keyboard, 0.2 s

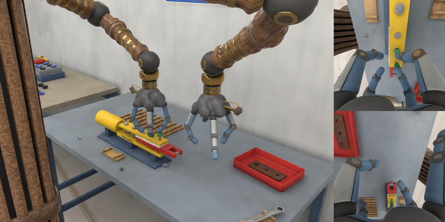R 152 534 1017, 0 100 1, -100 0 0, 79, tips 0 -50 179, 144 0 160, 0 49 179, -144 0 160. L -69 567 1177, 0 100 0, -1 0 100, 51, tips 0 35 179, 35 0 178, 0 -35 179, -35 0 179. Base. Camera 735, 0 38 92, 100 0 0

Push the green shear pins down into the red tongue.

L> d1 f5 w1
